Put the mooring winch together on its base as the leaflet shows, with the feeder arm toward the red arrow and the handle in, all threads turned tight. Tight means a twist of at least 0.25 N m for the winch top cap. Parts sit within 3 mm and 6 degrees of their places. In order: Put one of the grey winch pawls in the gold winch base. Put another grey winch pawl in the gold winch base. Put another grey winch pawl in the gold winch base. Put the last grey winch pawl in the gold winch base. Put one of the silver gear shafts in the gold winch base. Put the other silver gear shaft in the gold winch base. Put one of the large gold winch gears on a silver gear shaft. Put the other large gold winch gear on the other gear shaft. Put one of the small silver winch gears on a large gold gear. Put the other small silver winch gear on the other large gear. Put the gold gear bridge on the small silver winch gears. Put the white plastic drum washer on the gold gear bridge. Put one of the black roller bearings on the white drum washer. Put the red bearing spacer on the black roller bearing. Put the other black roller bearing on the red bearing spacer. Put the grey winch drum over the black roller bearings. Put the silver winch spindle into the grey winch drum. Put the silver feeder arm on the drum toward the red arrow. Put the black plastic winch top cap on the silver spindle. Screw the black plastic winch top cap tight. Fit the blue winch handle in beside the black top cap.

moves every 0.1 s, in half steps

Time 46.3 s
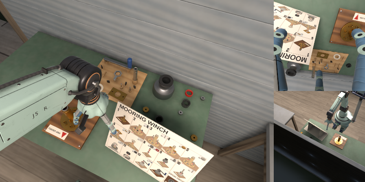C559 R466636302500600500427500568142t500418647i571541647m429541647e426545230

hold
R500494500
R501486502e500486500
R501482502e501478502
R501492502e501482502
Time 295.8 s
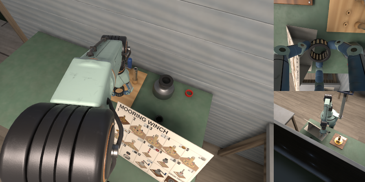C559 R479648337500600501576500565042t500470646i526514646m475514646e479548258

R399504483498478500500
R399512481500478500500
R397518481500478502500
R399522481500478502500
R401522482500478502500
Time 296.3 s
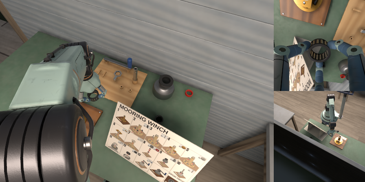C559 R451652332500600501560499580042t500470646i526514646m476514646e470548257

R401524482499480502500i487493495m513493495
R399522481499480502500
R399522481500480502500
R401522482500480502500
R410526482500480502500
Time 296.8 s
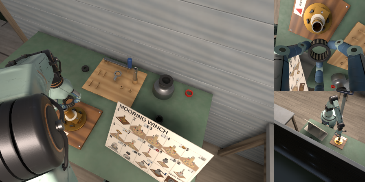C559 R424658327500600500544500590042t500470646i526514646m475514646e460550260

R435534487500486502500
R466536494500492502500
R487524499
R498508500
hold
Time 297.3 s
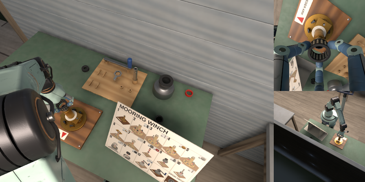C559 R417664326499600501539500592042t500470646i526514646m475514646e455553263

hold
R500514500
R500530500499502502500
R500532500
R500526500
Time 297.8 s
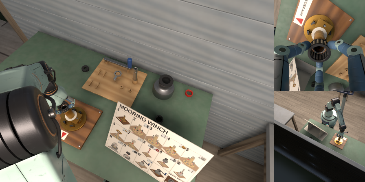C559 R417670326498600500540501592042t500470646i526514646m475514646e454555265

R498524500
R500526500
R500536500
R500544500
R500554500
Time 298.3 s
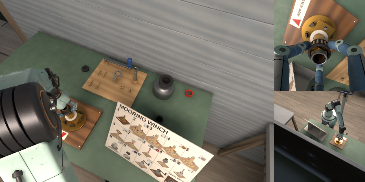C559 R417680326498600500540501592042t500470646i526514646m475514646e452558269

R500558500i486493495m512492495
R500558500
R500552500
R500532500
hold
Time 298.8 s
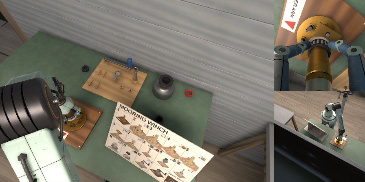C559 R416692326498600500540501592042t500470646i525514646m475513646e448565276

hold
Rt500508497i490494496m510495496
R500500500t500503499i497498499m504498499
Rt500499500i501501500m499500500
Rt500497500i503502500m497501500
Rt500495500i504502500m496502500
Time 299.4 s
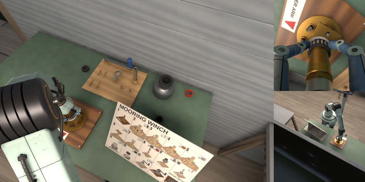C559 R417692326498600500540501592046t500468646i527516646m473514646e448565276

Rt500493500i506503500m494504500
Rt500496500i504502500m496504500
hold
R500496500
R500476500
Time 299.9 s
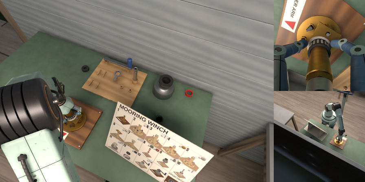C559 R417692326498600500540501592058t500463646i532518646m468518646e449564276

R500454500
R500434500
R500420500
R500418498
R500422498
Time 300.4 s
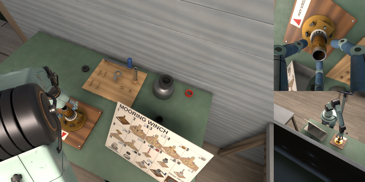C559 R417674326498600500540501592058t500463646i532518646m468519646e453556267

R500436500
R500452500
R500474500
hold
hold
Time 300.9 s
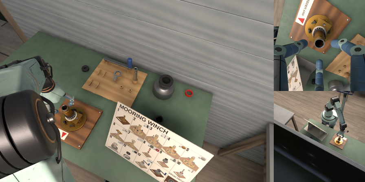C559 R416663326498600500540501592058t500463646i532518646m468519646e455553262

hold
R529494510501496498500t500504500i496498500m504498500
R559488517501492498500
R584484523501490498500t500504500i496498500m504498500
R595482527503488497500t500504500i496498500m504498500
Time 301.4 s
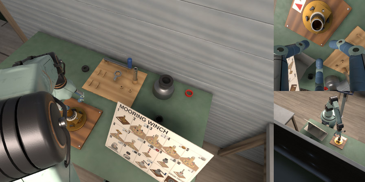C559 R430660330499600501534499594050t500467646i528516646m472517646e460551262

R599482528505488497500t500504500i496498500m504498500
R601482529505488495500t500504500i496498500m504497500
R600480530503488495500t500504500i496498500m504497500
R602480531503488495500t500504500i496498500m504497500
R601480530503488495500t500504500i496498500m504498500
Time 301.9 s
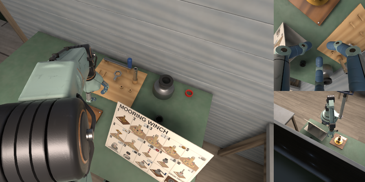C559 R458655338502600505522495597037t500473646i522513646m477513646e470549260

R601480528503488495500t500504500i496498500m504498500
R600480530505488495500t500504500i496497500m504498500
R600480530505488495500t500504500i496497500m504498500
R601482530503488495500t500504500i496497500m504498500
R601482530503488495500t500504500i496498500m504498500
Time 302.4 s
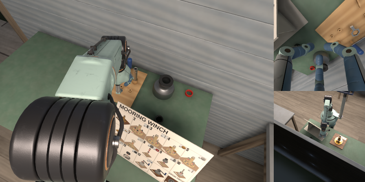C559 R486650346504600508511491599024t500479646i517510646m483510646e478550261

R599480528503488493500t500504500i496498500m504498500
R601480530503488493500t500504500i496498500m504497500
R601482530503488495500t500504500i496498500m504497500
R600484530505488495500t500504500i496497500m504497500
R600488530504488493500t500504501i496497500m504498500
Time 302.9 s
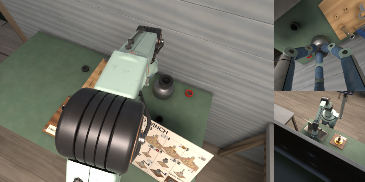C559 R514645354507599512498488599012t500486646i511507647m488507647e487554266

R601496530503488493500t500504501i496497500m504498500
R600508530503488493500t500504500i495498500m504498500
R600518530504486493500t500506500i495498500m505497500
R597528528504486493500t500506500i495498500m505497500
R593540527503486493500t500505500i496498500
